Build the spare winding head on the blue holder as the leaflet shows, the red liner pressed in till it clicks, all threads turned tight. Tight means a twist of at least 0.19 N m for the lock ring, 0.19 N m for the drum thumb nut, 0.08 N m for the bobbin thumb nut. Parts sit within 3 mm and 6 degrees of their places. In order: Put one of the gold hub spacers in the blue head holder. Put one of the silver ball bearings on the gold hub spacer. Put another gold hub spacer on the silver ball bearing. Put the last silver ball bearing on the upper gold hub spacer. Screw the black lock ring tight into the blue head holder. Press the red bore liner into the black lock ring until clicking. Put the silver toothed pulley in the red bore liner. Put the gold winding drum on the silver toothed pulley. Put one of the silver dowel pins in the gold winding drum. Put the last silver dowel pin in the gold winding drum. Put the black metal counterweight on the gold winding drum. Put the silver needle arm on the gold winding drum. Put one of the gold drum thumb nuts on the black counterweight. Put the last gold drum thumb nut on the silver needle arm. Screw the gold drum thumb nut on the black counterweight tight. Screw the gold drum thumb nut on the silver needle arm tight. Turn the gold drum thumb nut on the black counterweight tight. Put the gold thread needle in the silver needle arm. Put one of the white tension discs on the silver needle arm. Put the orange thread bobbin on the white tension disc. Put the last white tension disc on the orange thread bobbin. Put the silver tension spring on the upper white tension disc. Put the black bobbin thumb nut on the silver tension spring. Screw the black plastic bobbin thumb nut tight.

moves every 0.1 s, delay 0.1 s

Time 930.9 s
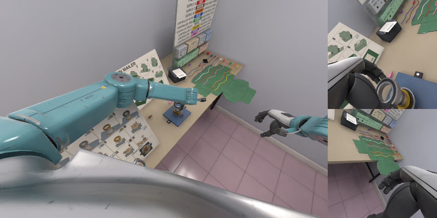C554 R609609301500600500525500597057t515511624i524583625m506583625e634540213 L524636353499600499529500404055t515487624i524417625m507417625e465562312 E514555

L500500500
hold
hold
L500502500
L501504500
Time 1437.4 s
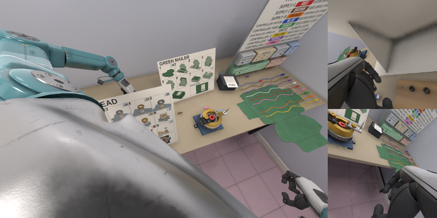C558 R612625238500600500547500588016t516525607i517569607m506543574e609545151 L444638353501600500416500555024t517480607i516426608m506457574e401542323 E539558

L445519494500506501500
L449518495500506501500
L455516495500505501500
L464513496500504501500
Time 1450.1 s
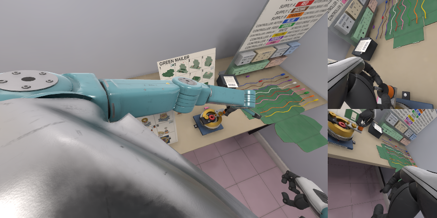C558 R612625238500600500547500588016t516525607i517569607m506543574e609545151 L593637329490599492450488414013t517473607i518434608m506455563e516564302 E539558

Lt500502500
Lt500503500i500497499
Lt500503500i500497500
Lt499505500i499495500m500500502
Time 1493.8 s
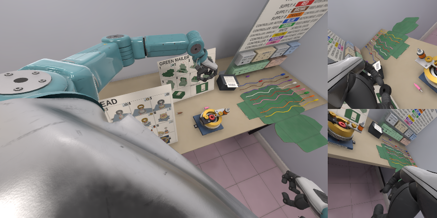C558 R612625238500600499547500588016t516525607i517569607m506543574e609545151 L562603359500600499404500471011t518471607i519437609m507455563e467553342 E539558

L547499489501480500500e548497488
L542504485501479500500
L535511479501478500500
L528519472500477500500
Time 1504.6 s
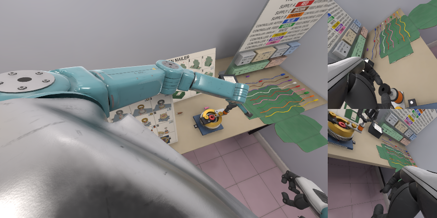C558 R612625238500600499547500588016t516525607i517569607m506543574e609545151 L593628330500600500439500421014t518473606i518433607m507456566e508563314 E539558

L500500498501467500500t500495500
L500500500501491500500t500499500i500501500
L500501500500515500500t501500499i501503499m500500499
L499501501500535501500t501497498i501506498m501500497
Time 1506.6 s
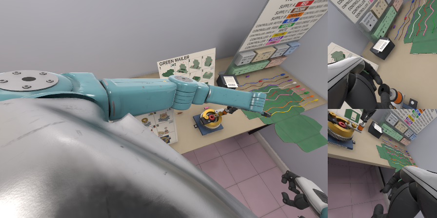C558 R612625238500600500547500588016t516525607i517569607m506543574e608545151 L593628330500600501470501405010t517469607i518433607m506457574e512565307 E539558

L500501502500545501500t501496497i501506497m500500497
L500500501499553500500t501493497i501508497
L500500500499554500500m500500497e475494529
L501500500499548500500t500492497m500500497
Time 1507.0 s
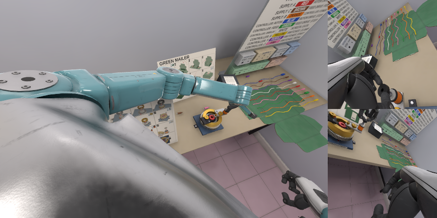C558 R612625238500600500547500588016t516525607i517569607m506543574e609545151 L593628330499600501419500442009t518470606i518434607m506457572e501565321 E539558

L501500500500539500500m500500497e495490510
L501500500500519499500t500496499i501504499m500500499
L500500500500495499500t500500499i500500499m500500502
L500501500499474500500t500501500i500499500
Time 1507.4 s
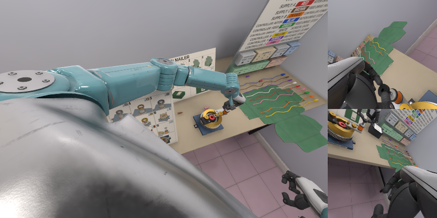C558 R612625238500600500547500588016t516525607i517569607m506543574e609544151 L593628330500600501402500479009t518470606i518435607m506456569e499562324 E539558

L500501500499458500500t500502500i500498499
L500500499500449500500t500503501i500497500
L501499499501445500500t500503500
L501499499501450500500t499495500i500504501m500500503
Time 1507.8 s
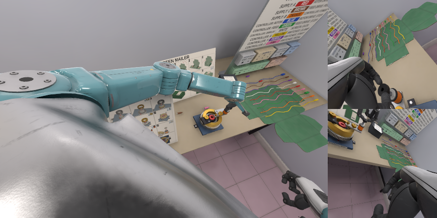C558 R612625238500600499547500588016t516525607i517569607m506543574e609544151 L593628330499600500432499427013t518472607i518432607m506456571e506565315 E539558

L500499499501460500500t499495500i500504501
L499500499501478500500i500504501
L499500500501503500500t500502500i500500501
L500501501500526500500t501500498i501503498
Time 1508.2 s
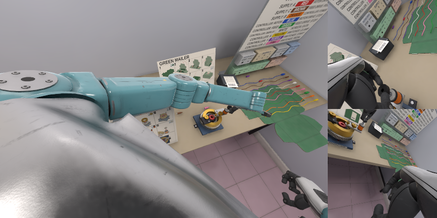C558 R612625238500600500547500588016t516525607i517569607m506543574e608544151 L593627330500600500471500404009t517469607i517434608m506457574e512564307 E539558

L500501501500542500500t501496497i501506497m500500497e470502536
L500501500500551500500
L500500500500554500500t500494498i501506498m500500497
L500500500500550500500t500493498m500500497e484491521
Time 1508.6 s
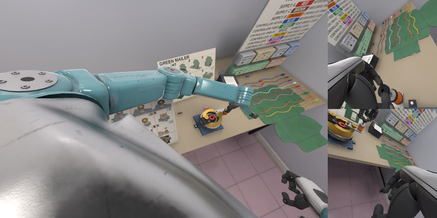C558 R612625238500600500547500588016t516525607i517569607m506543574e609545151 L593628330500600501421500439010t518471606i518435607m506456571e501565321 E539558

L500500501500540500500t500493497i501507498m500500497
L500500501499528500500t500492497m500500497
L500500501499514500500t500491496i501508497m500500497
hold
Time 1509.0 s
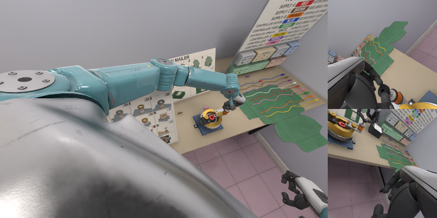C558 R612625238500600500547500588016t516525607i517569607m506543574e609545151 L593628330500600501401500486010t518470606i518435607m507456568e499562324 E539558

Lt500492496m500500497
Lt500495498i501505499m500500497
L500500501500499500500t500497498i500503499
L500500500500491500500t500499500i500501500m500500501
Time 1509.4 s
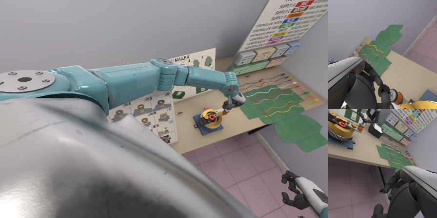C558 R612625238500600500547500588016t516525607i517569607m506543574e609545151 L593628330500600500401500487010t518471607i518435607m507456564e499562324 E539558

L500501500500480500500t500501500i500499500m500500502
L499501500500466500500
L499501500500455500500t500502500i500497500
L500500499500448500500t500503500
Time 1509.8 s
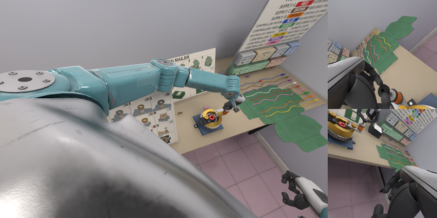C558 R612625238500600500547500588016t516525607i517569607m506543574e609545151 L593628330499600500412500453011t517471607i518434607m507456566e501564321 E539558

L501500499501445500500t500501500i499500500m500500506
L501499498501452500500t500495500i499500500m500500508
L500500497501464500500t500495500
L499500499501486500500t500495500
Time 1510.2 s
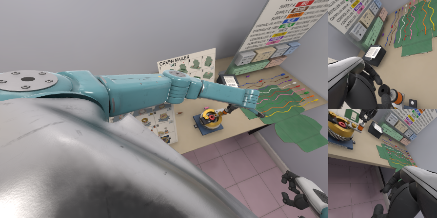C558 R612625238500600500547500588016t516525607i517569607m506543574e608545151 L593628330500600500464500407011t517471607i517433607m507457572e513564306 E539558

L500500500500510500500t500501499i500501500
L500500501500532500500t500499499i500504499m500500499e476503532
L499501501500547501500t500496497i501507497m500500497
L499500500500553501500t501493497i502508497
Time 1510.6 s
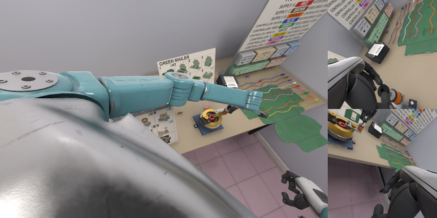C558 R612625238500600500547500588016t516525607i517569607m506543574e609545151 L593628330500600501445500416010t518470606i517435607m507456573e506565316 E539558

L500501500499554500500i501507497m500500497e476493528
L500501500499548500500t500492497i501508497m500500497
L500500500499537499500m500500497
L501500500500517499500t500497499i501504499m500500499e499496504
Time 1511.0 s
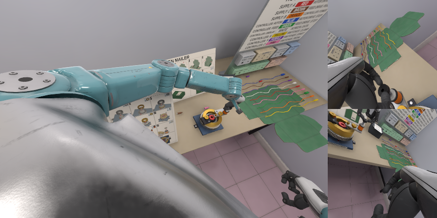C558 R612625238500600500547500588016t516525607i517569607m506543574e609545151 L593628330499600501404499472009t518470606i517435607m507456569e499562323 E539558

L501501500500493499500t500501500i501500500m500500502
L500501500500472500500t500501500i500499500
L499501499499457500500t500502501i500497500
L500500499500448500500t500503501i499497500
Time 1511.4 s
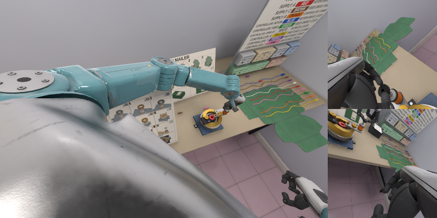C558 R612625238500600500547500588016t516525607i517569607m506543574e609545151 L593628330499600501410500456010t518471606i518434607m507456570e501563322 E539558

L501499500501445500500t500503500
L500499499501451500500t499495499i499500500m500500504
L500500499501461500500i500500501
L500500499t500495500
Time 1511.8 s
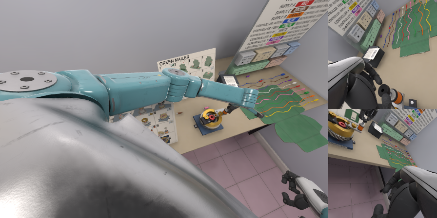C558 R612625238500600500547500588016t516525607i517569607m506543574e608545151 L593628330500600500461500408012t518471606i517432607m507456573e513564307 E539558

L500500500501505500500t500502500i500501500
L500500501500528500500t501500499i501503498m500500499
L499501502500544500500t501496497i501506497m500500497e468502539
L499501500500552500500t501492497i501508497
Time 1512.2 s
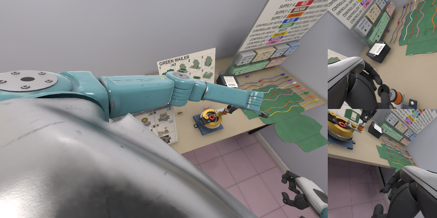C558 R612625238500600500547500588016t516525607i517569607m506543574e609545151 L593628330500600500448500415011t518470606i518434607m507456574e506565315 E539558

L500500500500554500500m500500497
L500500500499550500500i501507498m500500497e485490520
L501500501499540500500m500500497
L501500501500521500500t500496498i501504498m500500499
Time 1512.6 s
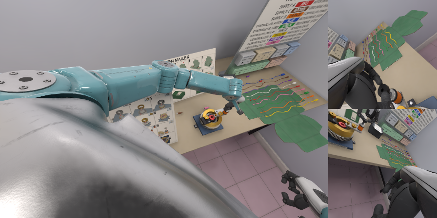C558 R612625238500600500547500588016t516525607i517569607m506543574e609545151 L593628330499600501405500470009t519470606i517434607m507456570e500562324 E539558

L501500500500497499500t500500499i500501500m500500502
L500501500500476500500t500501500i500499500
L500501500500460500500t500502500i500497500
L500500499500450500500t500503501
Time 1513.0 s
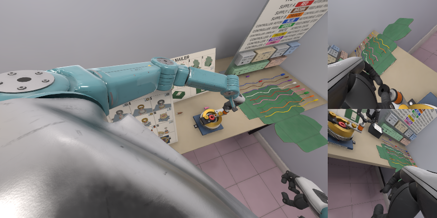C558 R612625238500600500547500588016t516525607i517569607m506543574e609545151 L593628330499600501409499459010t518470606i518434607m507456571e501563322 E539558

L500499499500446499500t500502500
L500499499501449499500t499495500i500504501m500500503
L500500499501459500500t499495500
L500500498500476501500
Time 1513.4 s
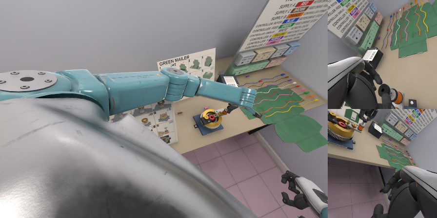C558 R612625238500600499547500588016t516525607i517569607m506543574e609545151 L593628330500600500459500409011t518471606i518434608m507456573e512564308 E539558

L500500499500500501500t500502500i500501500
L500501500500523500500t501499498i501503498m500500499
L500501501500541500500t501496497i501507497m500500497e470502538
L499501500500550500500t500496498i501505498
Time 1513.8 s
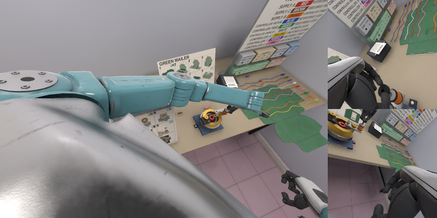C558 R612625238500600500547500588016t516525607i517569607m506543574e609545151 L593628330500600500451500413010t518471606i518435608m507456574e507564314 E539558

L500501500500552500500t500495498i501505498m500500497
L500501500500550500500t500494498i501506498m500500497e483491521
L500501500500541500500m500500497
L500500501499527500500t500496498i500505498
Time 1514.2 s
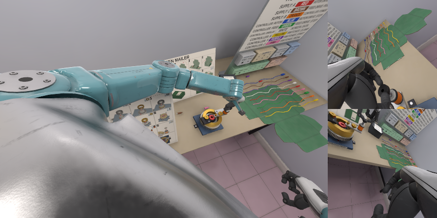C558 R612625238500600500547500588016t516525607i517569607m506543574e609545151 L593628330500600501406500467010t517471606i518435607m507456570e500562324 E539558

L500501501499504500500t500499499i500501499m500500501
L500501500500482500500t500501500i500499500m500500502
L499501500500463500500t500502500i500498500
L499501500500452500500t500503500i500498500
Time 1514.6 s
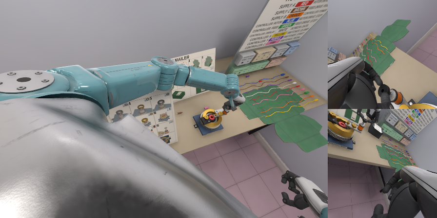C558 R612625238500600500547500588016t516525607i517569607m506543574e609545151 L593628330499600501407500464010t517471606i518435607m507456570e501562323 E539558

L500499500500446499500t500503500i500497500
L501499500501446499500t500497500i499500500m500500504
L501499499501455500500t500495500i499500500
L500499498501469501500i499500500
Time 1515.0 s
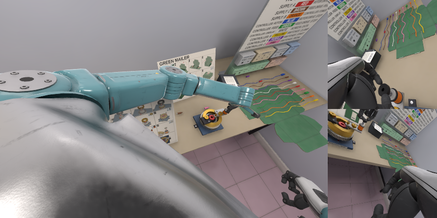C558 R612625238500600499547500588016t516525607i517569607m506543574e609545151 L593628330500600500456500410013t517472606i517432607m507456572e512564309 E539558

L500500499501493501500t500498500
L500500500501517500500t500500499i500502500m499500500e487501519
L499500502500537500500t501498498i501505498m500500497
L499500502500549500500t500494497i501508497
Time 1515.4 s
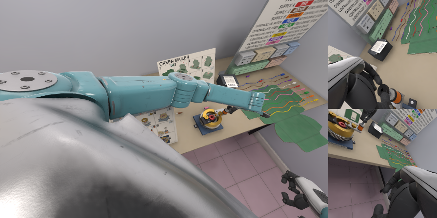C558 R612625238500600500547500588016t516525607i517569607m506543574e608545151 L593628330499600501455500410010t517470606i517433607m506456574e508564313 E539558

L500500501500553500500m500500497e471496534
L501500500499552500500t500492498i501507498m500500497
L501500500499544500500m500500497e489490515
L501500501500533499500t500494498i501507498
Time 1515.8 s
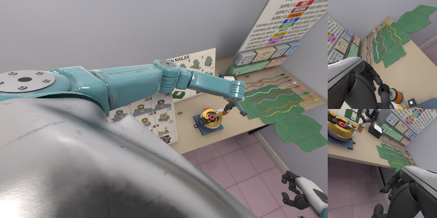C558 R612625238500600500547500588016t516525607i517569607m506543574e609545151 L593628330499600501407499463009t518470606i517434607m506456570e500561324 E539558

L501500501500511499500t500497499i500503499m500500501
L500501500500488500500t500500499i500499499m500500502
L500501500500468500500t500501499i500498499
L500501500500455500500t500502501i500497500
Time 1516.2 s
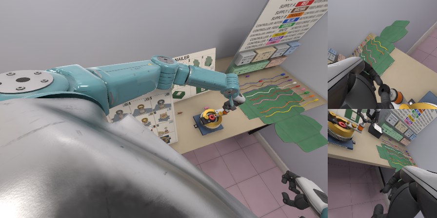C558 R612625238500600500547500588016t516525607i517569607m506543574e609545151 L593628330499600501405500467010t517470606i517434607m506456570e500561323 E539558

L500500499500448499500t500503501
L501499499500446499500t500501501i500500501m500500504
L501499499501452500500t500495500i500504501
L500500499501463501500t500495500
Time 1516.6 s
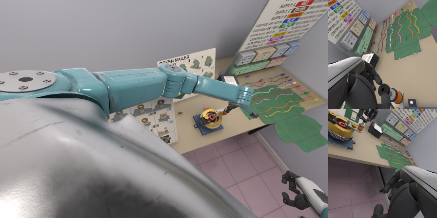C558 R612625238500600499547500588016t516525607i517569607m506543574e609545151 L593628330500600500451500413013t517472606i517432607m506456573e511563311 E539558

L499500499501486501500i500505500
L500500500501510500500t500501499i500501499
L500500501500532500500t501498498i501504498m500500498e476501533
L500501501500546500500t501494497i502507496m500500497
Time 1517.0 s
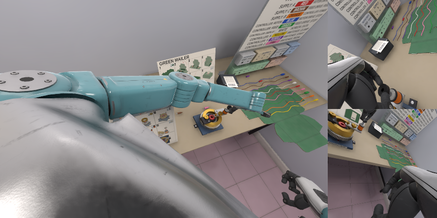C558 R612625238500600500547500588016t516525607i517569607m506543574e609545151 L593628330500600501459500409010t517470607i517435608m506456574e510563312 E539558

L500500500500552500500t501492497i502508497
L500500500499552500500t500491497i501508497m500500497e476493526
L500501500499547500500m500500497
L500501500500537500500t501491496m500500497
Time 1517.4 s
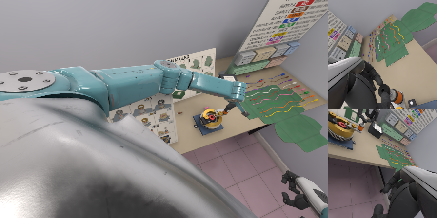C558 R612625238500600500547500588016t516525607i517569607m506543574e609545151 L593628330499600501409500458010t518470607i518435608m506456571e500561323 E539558

L500500501500524499500m500500497e499496504
L500500501499511499500
Lm500500497
L500500500500500500500
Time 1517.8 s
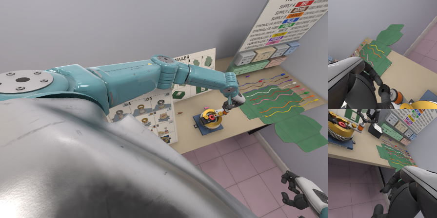C558 R612625238500600500547500588016t516525607i517569607m506543574e609545151 L593628330500600501401501487010t518470607i518435608m506456567e500560324 E539558

Lt500491496m500500497
hold
L500500500500498500500t500493497i501506497
L500501500500489500500t500498499i500502499m500500501
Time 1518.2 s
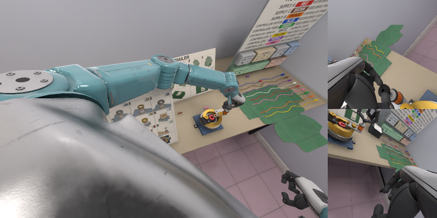C558 R612625238500600500547500588016t516525607i517569607m506543574e609545151 L593628330500600501401500486010t518470607i518435608m506456564e500560324 E539558

L500501500500478501500t500501500i500499500
L500501500500464501500
L499501500500453500500t500503500i499498500
L500500499500447499500t500503500i499497500
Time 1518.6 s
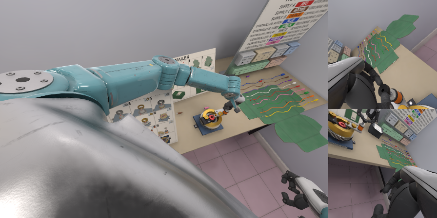C558 R612625238500600500547500588016t516525607i517569607m506543574e609545151 L593628330499600500414499450011t517471607i518434607m506456565e502562321 E539558

L500500499501446499500t500498500i500500501m500500509
L501499499501454500500t500495500i500500501
L500500498501467501500i500501500
L500500499500491501500t500500499i500502499
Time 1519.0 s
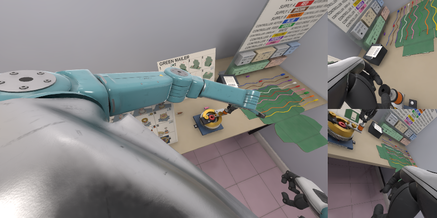C558 R612625238500600500547500588016t516525607i517569607m506543574e608545151 L593628330500600500466500406011t517471607i517433608m506457573e514563306 E539558

L500500500500515500500t501497498i501505498m500500499
L499501502500535500500i501505498m500500497e473502537
L499501501500548500500t501495498i501505498
L499501501500552500500t500494498i501505498m500500497
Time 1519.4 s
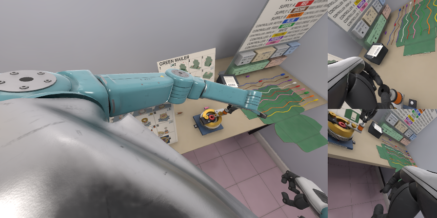C558 R612625238500600500547500588016t516525607i517569607m506543574e609545151 L593628330500600501442500419010t518471606i518435607m506456572e506563317 E539558

L500501500499551500500t500493498i501506498m500500497e479492525
L500501501499544500500t500493497i501507497m500500497
L500501501500535500500m500500497
L500501501500516499500t500497499i500504499m500500499
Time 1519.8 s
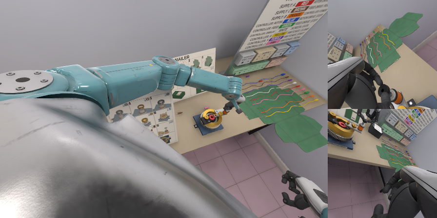C558 R612625238500600500547500588016t516525607i517569607m506543574e609544151 L593628330499600501404500473010t518470606i518435607m507456569e500560324 E539558

L500501501500493499500t500501500i501500500m500500502e501497500
L500501500500471500500i500499500
L500501500500457500500t500502500i500498500
L500501499500449500500t499503500i499497500
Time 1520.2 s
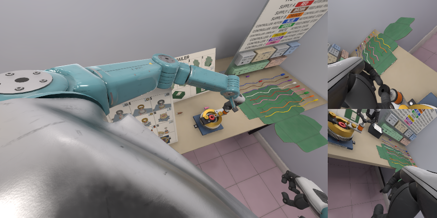C558 R612625238500600500547500588016t516525607i517569607m506543574e609545151 L593628330499600501410500456011t518471606i518434607m506456570e502561322 E539558

L500499499500445500500t500503500i500497500
L500499498501450499500t500495500i500505500m500500504
L500500498501461500500t500495500i500505500
L500500499t500496500
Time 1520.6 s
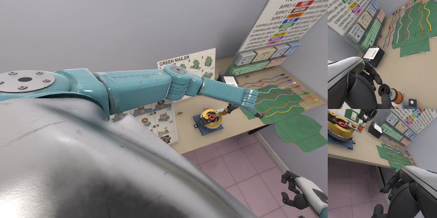C558 R612625238500600500547500588016t516525607i517569607m506543574e608545151 L593628330500600500462500408011t518471606i517434608m507456572e513562308 E539558

L500500499500505500500t500501500i500501500
L500501500500528500500t501498498i501504498m500500499
L499501500500544500500t500495497i501507497m500500497
L500501500500551500500t500493497i501508496e469497537
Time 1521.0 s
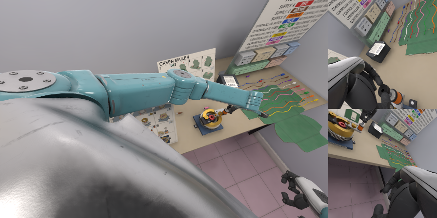C558 R612625238500600500547500588016t516525607i517569607m506543574e609545151 L593628330500600501448500415010t518471606i518435608m507456573e507563315 E539558

L500501500500551500500m500500497
L500501500499547500500t500492497i502509496m500500497e485490519
L500500500499539500500m500500497
L500500501500525500500t500495498i501506498m500500499
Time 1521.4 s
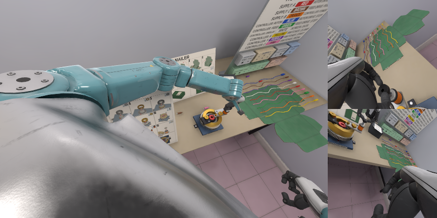C558 R612625238500600500547500588016t516525607i517569607m506543574e609545151 L593628330500600501405500468010t518470606i518435608m507456569e500560324 E539558

L500500500500502500500t500499500i500502500m500500501
L500501499500479500500t500501500i500499500m500500502
L500501500500460500500t500502500i500498500e506510490
L499501500500449499500t500503500i500497500
